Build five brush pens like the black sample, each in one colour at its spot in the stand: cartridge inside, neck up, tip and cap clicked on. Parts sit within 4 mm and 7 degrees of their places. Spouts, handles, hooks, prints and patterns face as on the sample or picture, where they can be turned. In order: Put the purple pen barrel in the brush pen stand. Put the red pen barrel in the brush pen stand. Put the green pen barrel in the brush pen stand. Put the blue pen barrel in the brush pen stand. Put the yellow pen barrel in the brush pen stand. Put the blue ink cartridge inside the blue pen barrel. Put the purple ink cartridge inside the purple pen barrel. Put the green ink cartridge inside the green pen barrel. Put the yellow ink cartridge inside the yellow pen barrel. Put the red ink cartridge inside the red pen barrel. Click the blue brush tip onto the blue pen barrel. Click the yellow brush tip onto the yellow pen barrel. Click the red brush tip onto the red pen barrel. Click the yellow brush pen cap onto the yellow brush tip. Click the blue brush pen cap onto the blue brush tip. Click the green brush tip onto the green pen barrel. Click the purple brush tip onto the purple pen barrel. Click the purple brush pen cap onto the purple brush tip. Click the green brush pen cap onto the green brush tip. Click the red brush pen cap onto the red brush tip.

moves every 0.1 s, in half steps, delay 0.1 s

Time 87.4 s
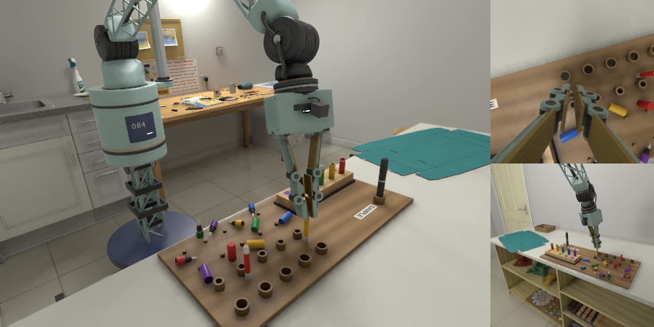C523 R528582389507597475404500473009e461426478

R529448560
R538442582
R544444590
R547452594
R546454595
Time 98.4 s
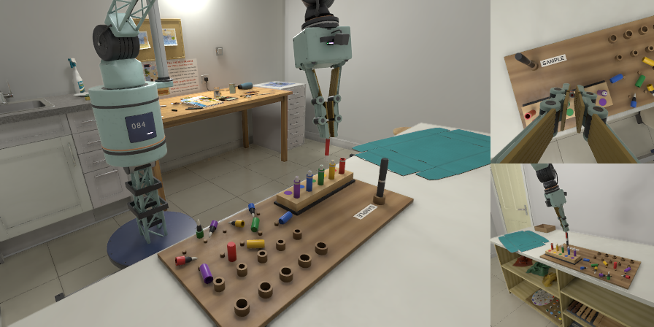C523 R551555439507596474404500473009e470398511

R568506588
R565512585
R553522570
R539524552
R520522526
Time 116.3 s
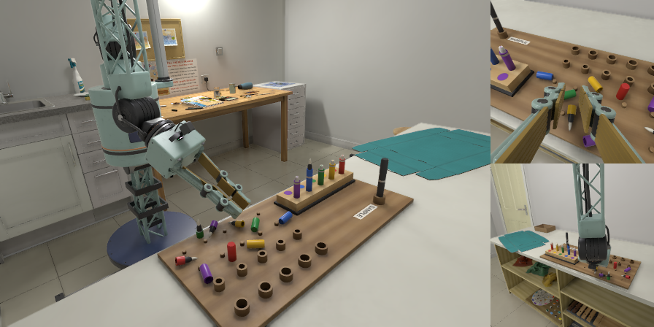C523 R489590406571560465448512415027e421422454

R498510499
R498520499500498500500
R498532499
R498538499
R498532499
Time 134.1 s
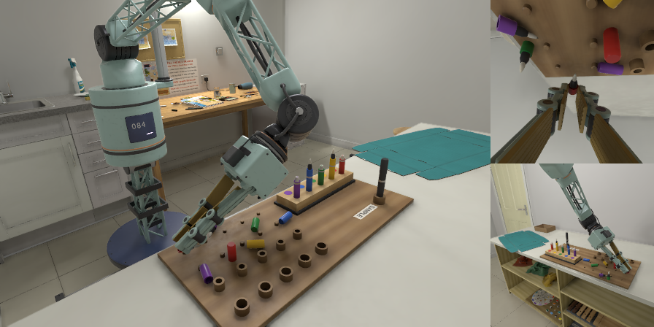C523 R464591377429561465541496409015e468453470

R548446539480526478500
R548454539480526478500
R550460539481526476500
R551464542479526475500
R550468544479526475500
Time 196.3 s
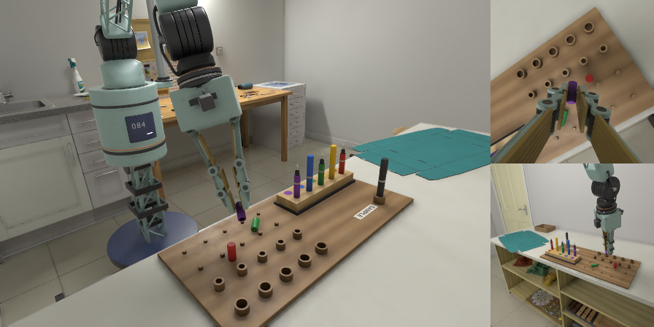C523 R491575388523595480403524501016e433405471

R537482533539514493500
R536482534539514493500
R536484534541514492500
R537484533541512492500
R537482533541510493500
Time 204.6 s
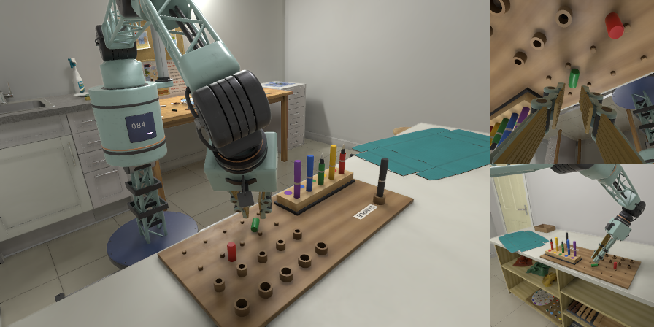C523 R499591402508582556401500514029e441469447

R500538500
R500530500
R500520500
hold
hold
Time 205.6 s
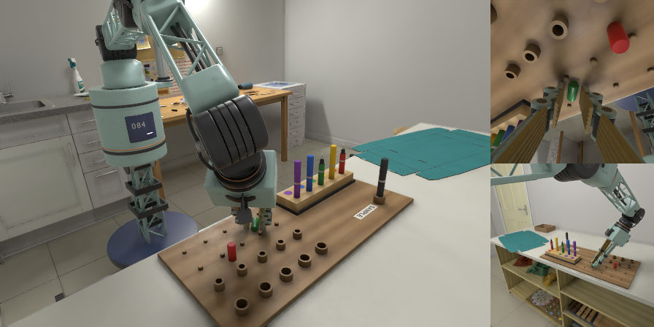C523 R499599402509582556401500515029e442475446

hold
hold
hold
hold
hold
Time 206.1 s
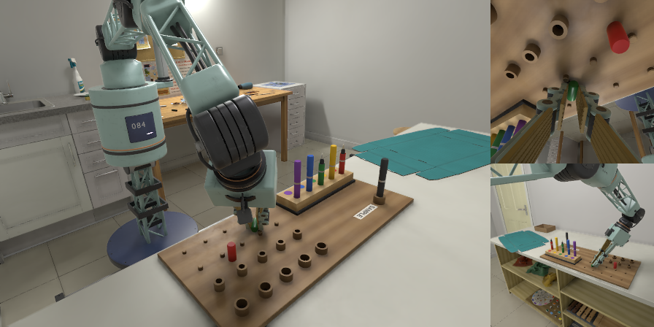C523 R499599402509582556401500515016e442475446

hold
R500488500
R500474500498500499500
R502446501492500497500
R505426504487500495500
R509422505479500494500
R510434508473500492500
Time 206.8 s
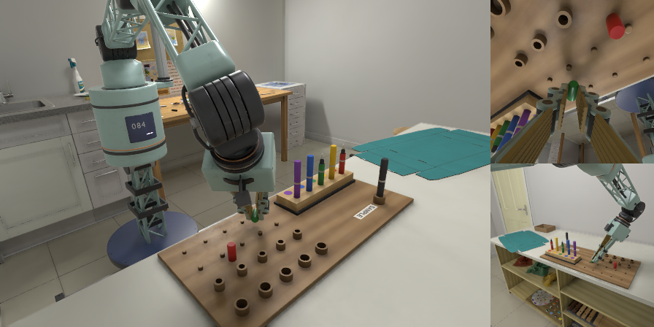C523 R500590402511584553401503516016e441461448

R512446513471498492500
R515448516467496492500
R521448518465494492500
R523450523462492493500
R527452527462490493500
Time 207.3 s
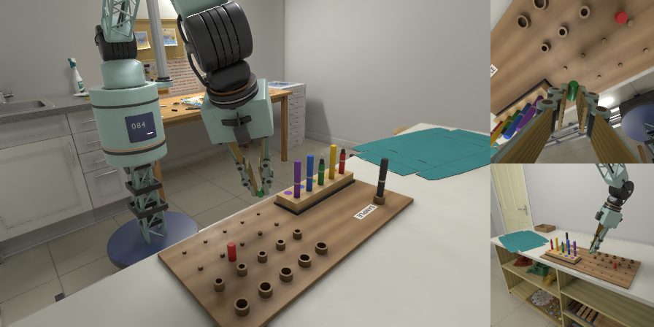C523 R504575406518594530402515511016e440425462

R528456529462490493500
R530460530464490493500
R531464531464488493500
R535468532464486493500
R536470534463486495500
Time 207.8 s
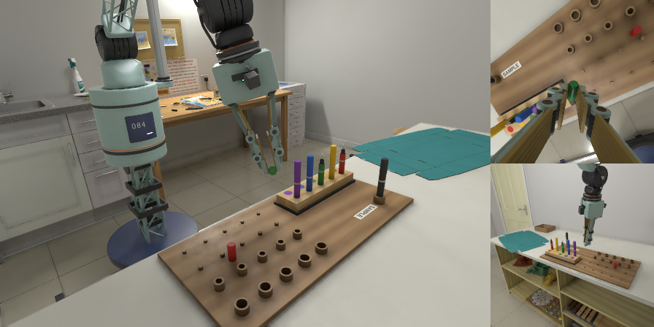C523 R511565413524597500403524496016e441400481

R536474536463486495500
R538478537465486496500
R536480536466486494500
R540484538466484494500
R539484540465484496500
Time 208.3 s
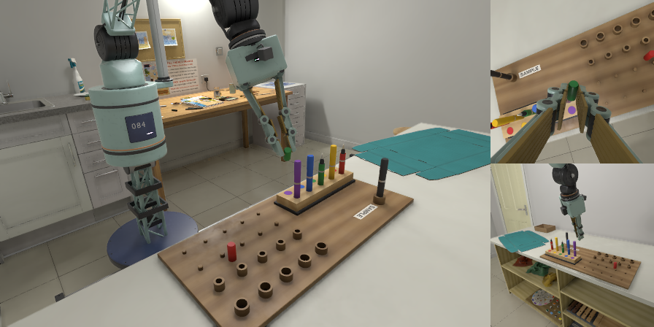C523 R519559421530592476406525478016e446387498

R539488540465484496500
R535492538465484496500
R539492540465484496500
R543496541465484496500
R543500541463484495500
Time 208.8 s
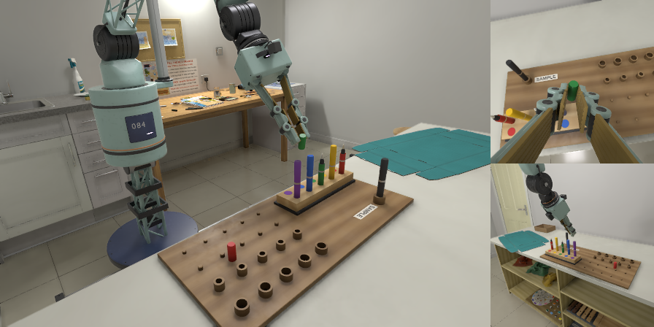C523 R529555431539580454412519457016e454385509

R540504542463482495500
R543510545463482495500
R545518546467484497500
R543532541477488498500
R535540534487490500500
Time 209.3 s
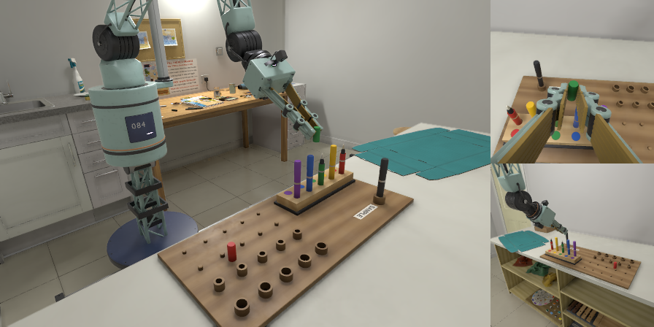C523 R541556443550560438421504439016e468393516

R520534520496494501500
R508520507
R500508500
hold
R500502500
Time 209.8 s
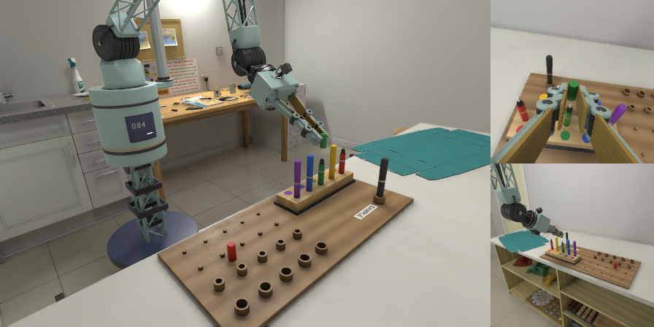C523 R546563448553556436423500436016e476401517

hold
hold
hold
R500510500
R498520499
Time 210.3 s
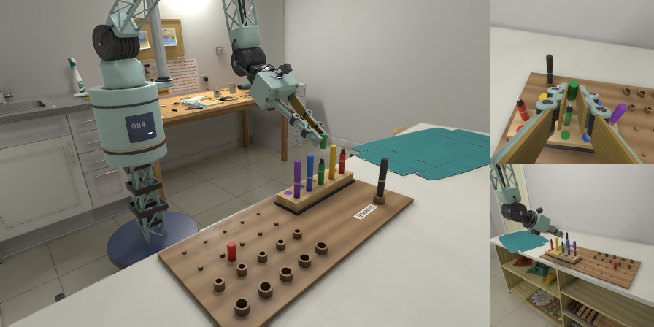C523 R546563448553557437423500436016e476401517

R498530499
R500534500
R500532500
R500526500
R499518502
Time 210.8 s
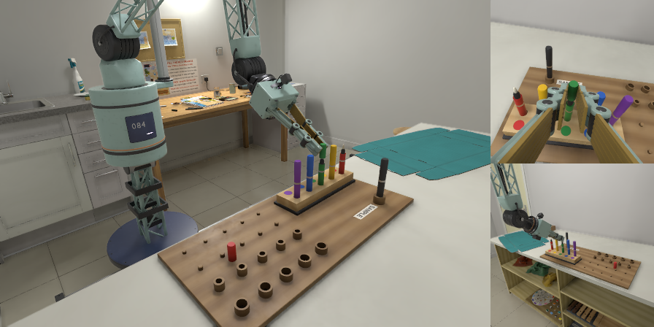C523 R545570448553556437423500436016e479407515

R500516500
R500514500
R500514500
R500516500501500503500
R501518498503500503500
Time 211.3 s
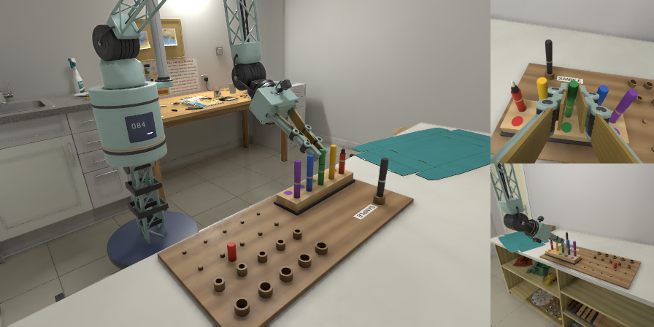C523 R546574448553556437423500436016e481410514

R498524499505500504500
R498530499507500505500
R497534501506500506500
R497538501
hold
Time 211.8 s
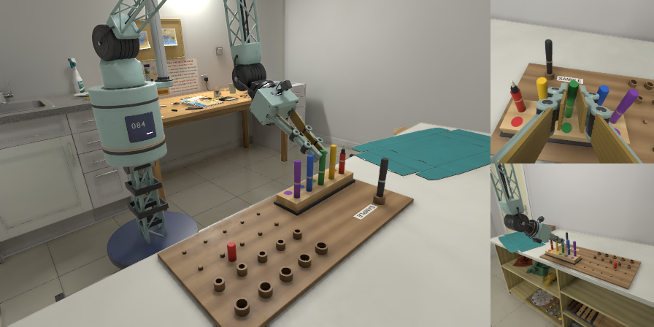C523 R546574448553556437423500436016e482411513

R498538499508500507500
hold
hold
R497514501503500503500
R497494501500500500500
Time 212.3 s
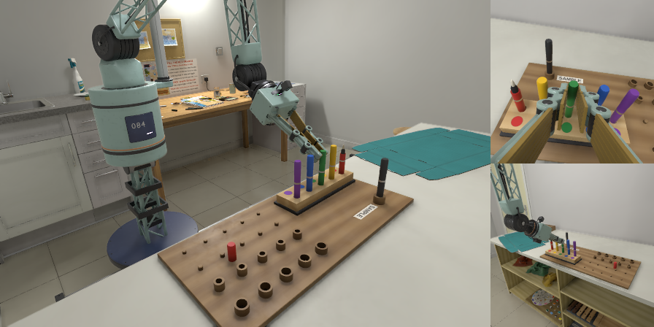C523 R546575448553557437423500436016e482411513

R500490500
R501490498
hold
hold
hold
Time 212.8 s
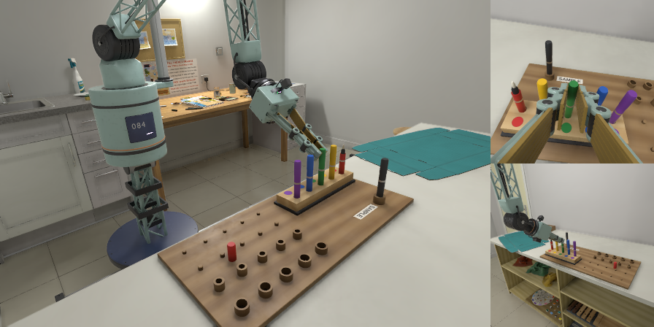C523 R545573448553557437423500436016e481410514

R500504500
R500510500
hold
hold
hold
hold
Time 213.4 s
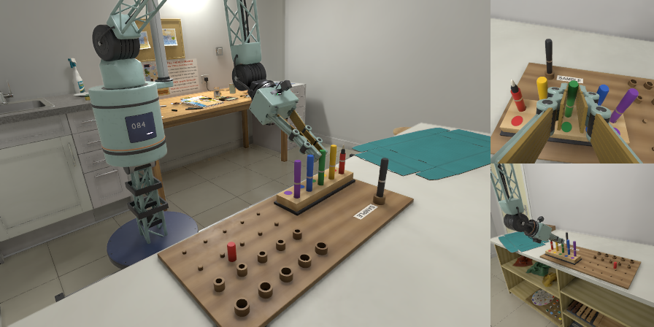C523 R545574448553557437423500436016e481411514

R500500500500500500512
R500500500
hold
hold
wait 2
R500490500
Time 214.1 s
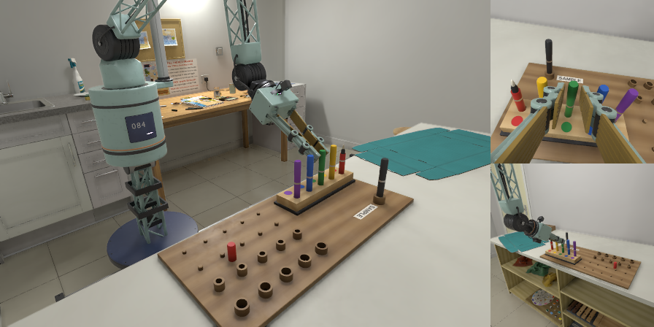C523 R545574448553557437423500436029e481411514

R500474500
R499440497
R494414494500502500500
R477404475502506501500
R459416455503510503500
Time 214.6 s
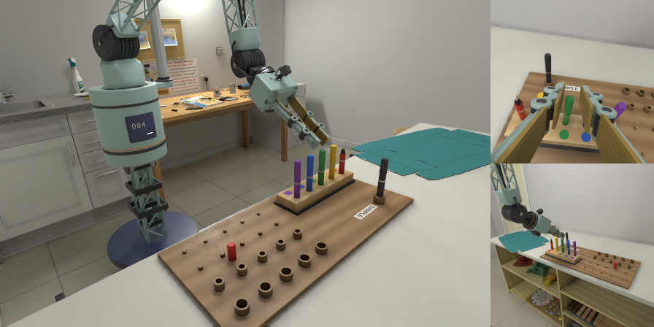C523 R545561447553556436423500437028e476402516

R440446431503514503500
R429474421504516501500
R425504413502516501500
R425520413501516503500
R426530416501516503500
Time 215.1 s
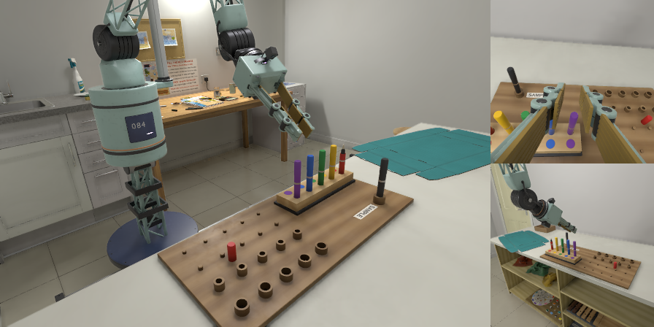C523 R528553429544559433416501446029e462390511

R428536417501516503500
R427540418502516501500
R429546421501516503500
R430550424501516503500
R434552425501516503500
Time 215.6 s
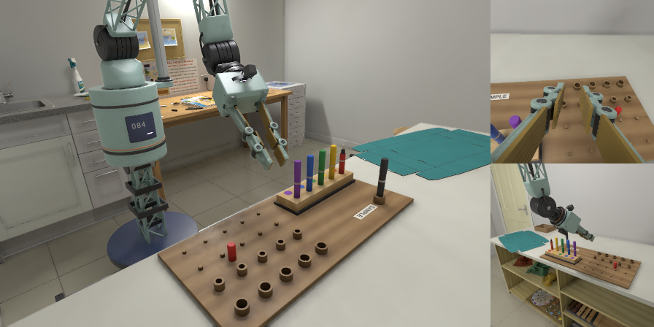C523 R510563408534562429410501457029e456397496

R431556426503518503500
R433560427503516503500
R435562427501514503500
R438562431502514501500
R448558443
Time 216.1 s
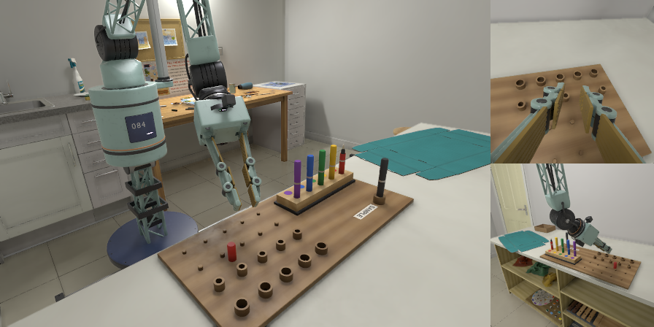C523 R493577389524564427405500469029e451409480

R460548458499506502500
R477534477
R493518491
R499506497
R500502500500500500500
